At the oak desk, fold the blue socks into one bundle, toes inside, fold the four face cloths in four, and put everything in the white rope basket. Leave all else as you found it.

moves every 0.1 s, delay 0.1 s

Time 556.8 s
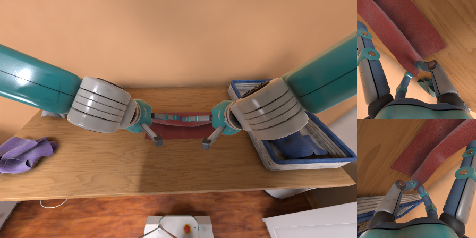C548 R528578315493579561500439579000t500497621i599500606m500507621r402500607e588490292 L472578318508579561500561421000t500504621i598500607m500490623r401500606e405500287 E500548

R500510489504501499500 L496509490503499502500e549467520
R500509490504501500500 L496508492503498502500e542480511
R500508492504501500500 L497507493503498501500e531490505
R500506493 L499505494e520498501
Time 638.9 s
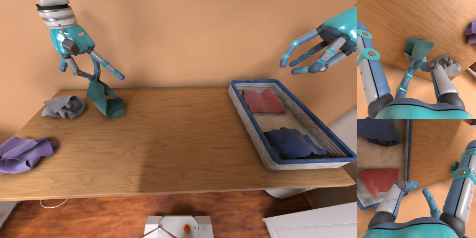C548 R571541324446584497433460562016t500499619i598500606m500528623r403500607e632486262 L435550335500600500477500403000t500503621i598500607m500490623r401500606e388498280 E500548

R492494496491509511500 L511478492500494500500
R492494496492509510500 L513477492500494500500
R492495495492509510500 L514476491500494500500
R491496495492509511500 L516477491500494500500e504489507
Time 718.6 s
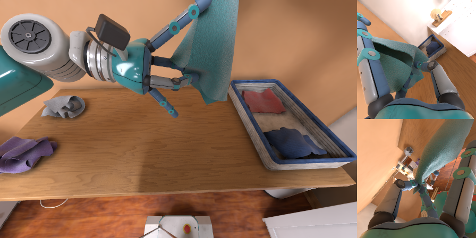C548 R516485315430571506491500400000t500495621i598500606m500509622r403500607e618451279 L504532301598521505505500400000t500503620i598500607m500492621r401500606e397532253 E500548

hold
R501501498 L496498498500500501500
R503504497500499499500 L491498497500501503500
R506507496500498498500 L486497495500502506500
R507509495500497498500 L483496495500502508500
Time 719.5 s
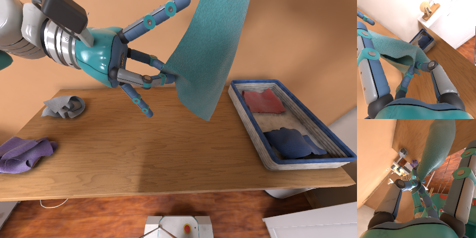C548 R521492312433575502497500400000t500495621i598500606m500509622r403500607e620453277 L492531298592539500501500400000t500503620i598500607m500492621r401500606e387525256 E500548

R507516492500498492500 L480491498500501516500
R506518491500498492500 L481490498500500516500
R505517491500499492500 L483489499500500516500
R505516491500499492500 L485489499500501515500
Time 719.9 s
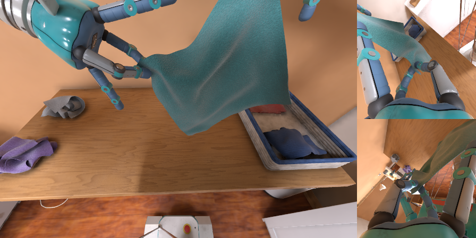C548 R524501309442582501499501400000t500495621i598500606m500509622r403500607e620453277 L483527298580560500500500400000t500503620i598500607m500492621r401500606e380513262 E500548

R504514491500499492500 L487489499500501515500e499480517
R503514491500500493500 L489489498500500516500
R502513491500500493500 L490489499500500516500
R502513491500500493500e493496505 L491488500500500516500
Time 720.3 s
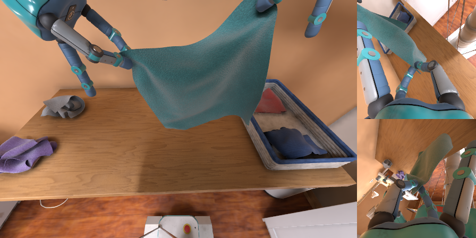C548 R526508305452588500500500400000t500495621i598500606m500509622r403500607e619453278 L477523298564577500500500400000t500503620i598500607m500492621r401500606e379503270 E500548

R502512490500500493500 L493488500500500516500
R502511490500500493500 L494488500500500516500
R502510491500500494500 L496489500500500514500
R501508492500500495500 L497490501500500512500
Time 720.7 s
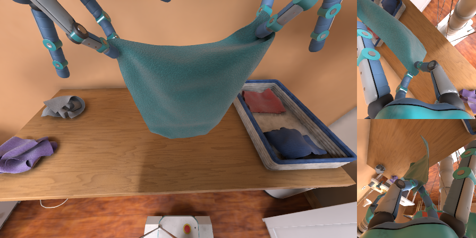C548 R527514301462592500500500400000t500495621i598500606m500509622r403500607e616452280 L474519299544590500500500400000t500503620i598500607m500492621r401500606e383493279 E500548

R500505494500500495500 L498491501500500509500
R500503495500500496500 L499493500500501507500
R500501497
R500500498 L500498499500500501500
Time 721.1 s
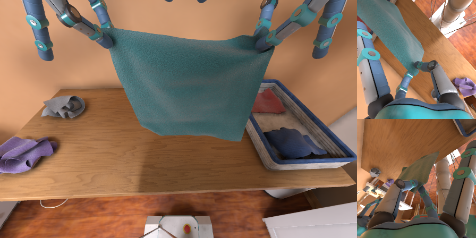C548 R527516299468595500500500400000t500495621i598500606m500509622r403500607e614452282 L473516299533595500500500400000t500503620i598500607m500492621r401500606e388487284 E500548

hold
hold
hold
hold
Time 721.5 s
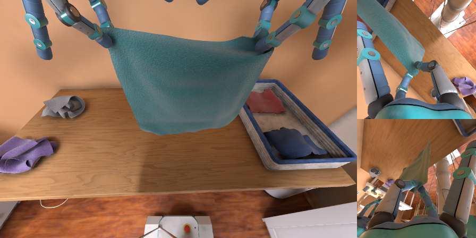C548 R527517299467595500500500400000t500495621i598500606m500509622r403500607e614452282 L473516299532595500500500400000t500503620i598500607m500492621r401500606e388486285 E500548

hold
hold
hold
hold
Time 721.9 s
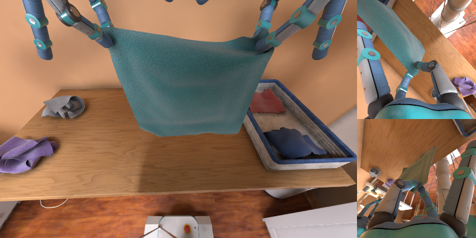C548 R527517299467595500500500400000t500495621i598500606m500509622r403500607e614452282 L473516299532595500500500400000t500503620i598500607m500492621r401500606e388486285 E500548

hold
hold
hold
hold
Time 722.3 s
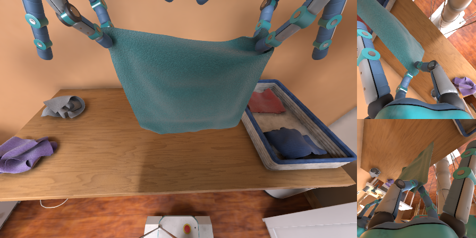C548 R527517299467595500500500400000t500495621i598500606m500509622r403500607e614452282 L473516299532595500500500400000t500503620i598500607m500492621r401500606e388486285 E500548

hold
hold
hold
hold
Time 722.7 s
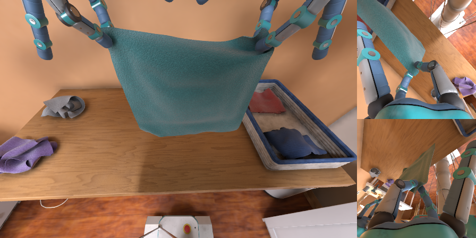C548 R527517299467595500500500400000t500495621i598500606m500509622r403500607e614452282 L473516299532595500500500400000t500503620i598500607m500492621r401500606e388486285 E500548

hold
hold
hold
hold
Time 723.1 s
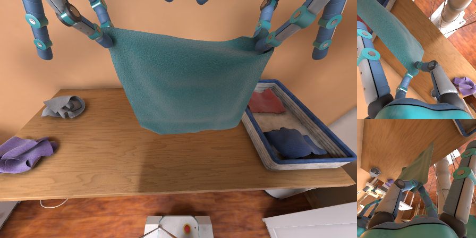C548 R527517299467595500500500400000t500495621i598500606m500509622r403500607e614452282 L473516299532595500500500400000t500503620i598500607m500492621r401500606e388486285 E500548

hold
hold
hold
hold
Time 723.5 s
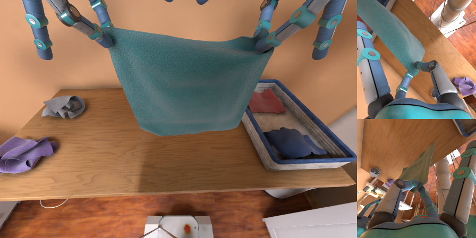C548 R527517299467595500500500400000t500495621i598500606m500509622r403500607e614452282 L473516299532595500500500400000t500503620i598500607m500492621r401500606e388486285 E500548

hold
hold
hold
hold
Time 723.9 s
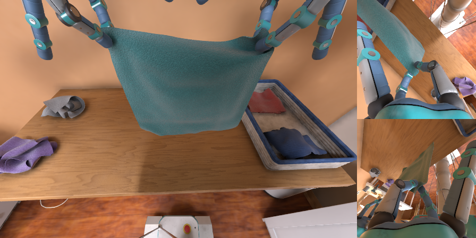C548 R527517299467595500500500400000t500495621i598500606m500509622r403500607e614452282 L473516299532595500500500400000t500503620i598500607m500492621r401500606e388486285 E500548

hold
hold
R500499497500500502500 L500499496
R501500494500500505500 L500500493500500501500
R501502491500500507500 L500502491
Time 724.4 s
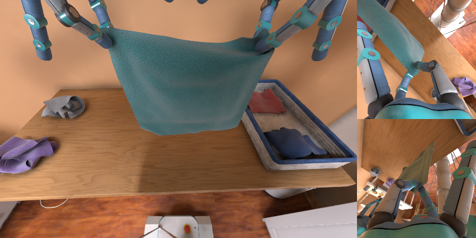C548 R527517298465594500500500400000t500495621i598500606m500509622r403500607e614452282 L473516298532595500500500400000t500503620i598500607m500492621r401500606e388486284 E500548

R501504489500500509500 L500504490500500502500
R501507489500500511500 L499507489500500502500
R502510489500500512500 L500509489500500502500
R502512491500500512500 L500511491500500502500
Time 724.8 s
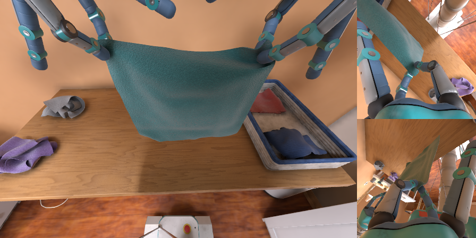C548 R527519294452588500500500400000t500495621i598500606m500509622r403500607e621456277 L472519294530596500500500400000t500503620i598500607m500492621r401500606e388487284 E500548

R501513493500500512500 L500513492500500502500
R501517495501500513500 L500516494
R501520496500500513500 L500519496
R501519499500500511500 L500518499
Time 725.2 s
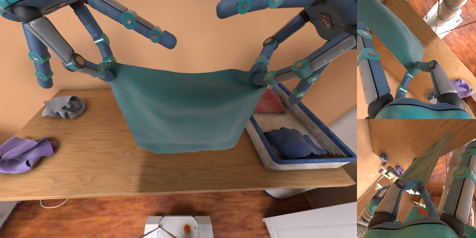C548 R528528291434576500500500400000t500495621i598500606m500509622r403500607e629467270 L472527292528596500500500400000t500503620i598500607m500492621r401500606e388492283 E500548

R501516503501500509500e504514494 L500515503501500500500
R500512511502500507500 L500512512502500500500
R500508520503500505500 L500508520503500500500
R500507523503500503500 L500506523504500500500
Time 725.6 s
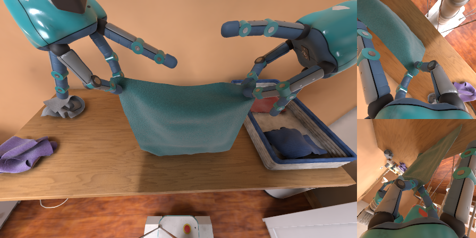C548 R527533295427568502500502400000t500495621i598500606m500509622r403500607e630471268 L472532295527596502500502400000t500503620i598500607m500492621r401500606e388494282 E500548

R500506523504500501500 L500506523504500500500
R500505521504500500500 L500505522504500500500
R500504521504500500500 L500505521504500500500
R500506521504500500500 L500506520504500500500
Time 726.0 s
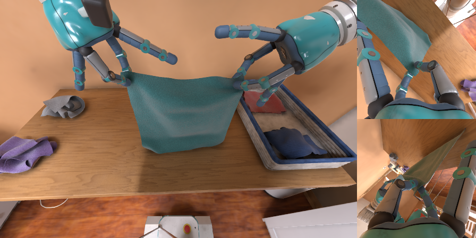C548 R527536306426567506500508400000t500495621i598500606m500509622r403500607e627477270 L472536307527596508500508400000t500503620i598500607m500492621r401500606e389494282 E500548

R500507520504500500500 L500507519504500500500
R500508519504500500500 L500508518504500500500
R500510518503500500500e492509506 L500510518504500500500
R500511517503500500500e492508506 L500511517503499500500
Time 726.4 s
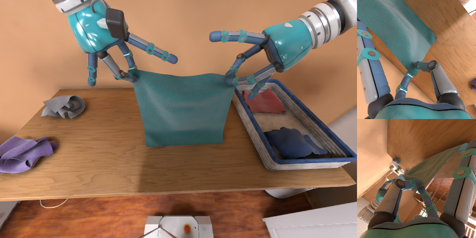C548 R527540314426566509500513401000t500495621i598500606m500509622r403500607e625480272 L472540315527595513500513401000t500503620i598500607m500492621r401500606e390495283 E500548

R500512518503501500500 L500512518503499500500
R500513517503501500500 L500513517503500500500
R500513517504500500500 L501513517504500500500
R500513517504500499500 L500513517
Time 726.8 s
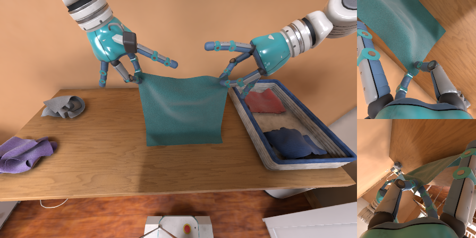C548 R527546322426566512500518402000t500495621i598500606m500509622r403500607e621485274 L472546323527595517500517402000t500503620i598500607m500492621r401500606e393497283 E500548

R500512517503500499500 L500512517503500500500
R500512517502500499500 L500512517503500500500
R500512517502501499500 L500512517503500500500
R500512518503501499500 L500512517503500500500
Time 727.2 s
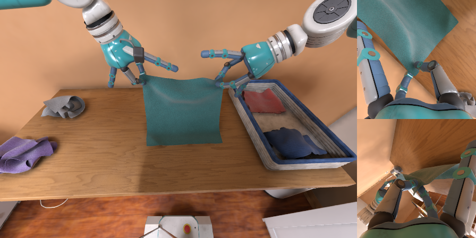C548 R527552330426566514500521402000t500495621i598500606m500509622r403500607e617491276 L472552331527594521500521402000t500503620i598500607m500492621r401500606e395499283 E500548

R500512517503501499500 L500512517503500499500
R500511515502500499500 L500511515
R500509513502500499500 L500509513502500500500e508507500
R500507510 L501507510
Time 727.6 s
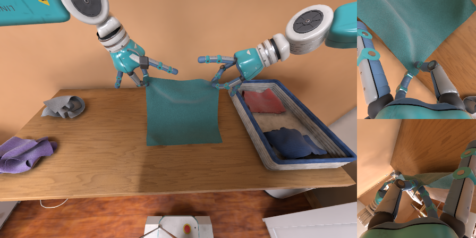C548 R527558338427567517500525403000t500495621i598500606m500509622r403500607e612496278 L472558338528593523500524403000t500503620i598500607m500492621r401500606e398501284 E500548

R500505506501501499500 L500505506
R500502503501500499500 L500502502501500500500
hold
R500498499
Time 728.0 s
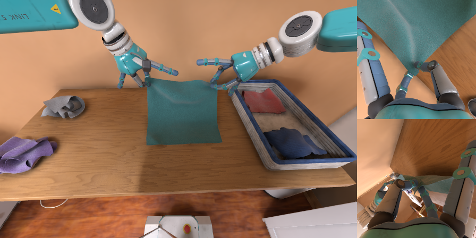C548 R527560341428567518500526403000t500495621i598500606m500509622r403500607e609499279 L472560341527593525500526403000t500503620i598500607m500492621r401500606e401503284 E500548

hold
hold
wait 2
R500499496501500500500e502496501 L500499496501500500500
R500500493502501499500 L501500492502500501500
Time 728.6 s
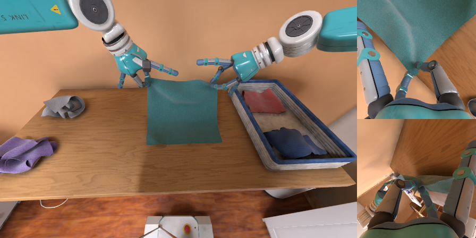C548 R528560340428567518500527404000t500495621i598500606m500509622r403500607e609498279 L472560340527593525500526404000t500503620i598500607m500492621r401500606e400503284 E500548

R501502491503501498500 L501502488503500501500
R501503488504501497500 L501502486504499501500
R501504485505501496500 L501504484505499502500
R501505484506500495500 L502505481505499503500
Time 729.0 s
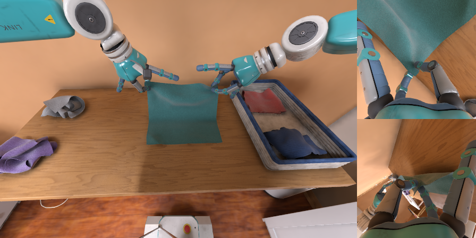C548 R528562336431569522500531405000t500495621i598500606m500509622r403500607e612496278 L473561336526592530500531405000t500503620i598500607m500492621r401500606e399504282 E500548

R501505483507498494500 L502505481506499502500
R501506483507496492500 L501506482506499502500
R501506483507495491500 L500507482506499503500
R500507483507494491500 L501507483506498503500
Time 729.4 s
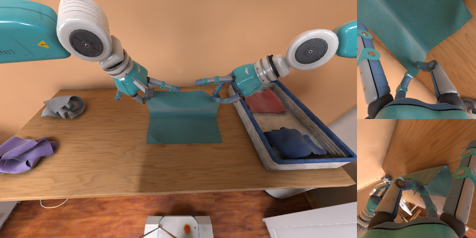C548 R529565330437573527507540409000t500495621i598500606m500509622r403500607e614490279 L473564328522590538500539408000t500503620i598500607m500492621r401500606e396508279 E500548

R501507484507494491500 L502508483506498503500
R501507484508495491500 L502508483506499503500
R501508485508495492500 L501508484506499503500
R501508486508494492500 L500508485506499502500
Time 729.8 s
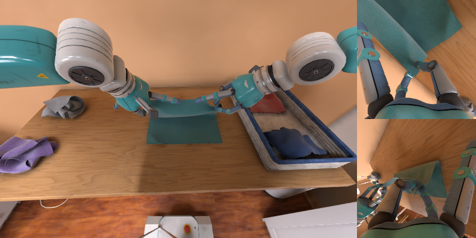C548 R529569323445578531521548415000t500495621i598500606m500509622r403500607e615493277 L474568322517587547500548412000t500503620i598500607m500492621r401500606e397512276 E500548

R501507486509493494500 L500508485505499502500
R501508486510492495500 L502508485505499502500e503503499
R501509487510493495500 L503509485505499502500e508477523
R501509488509493496500 L503509485505499502500e519451544
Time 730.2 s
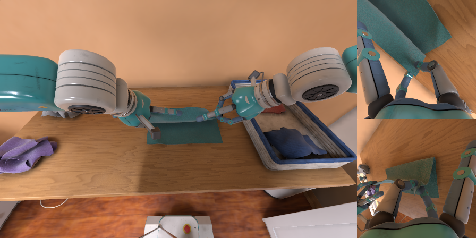C548 R530573317449578536534557425000t500495621i598500606m500509622r403500607e617498273 L474573315513583554500554416000t500503620i598500607m500492621r401500606e397516273 E500548

R501509488509492496500 L500510486504498503500e535440549
R501510487509492496500 L498511486504498503500e549445541
R501511486509493496500 L496512486504497503500e553459528
R501511486509494496500 L497512486504497502500e550476516
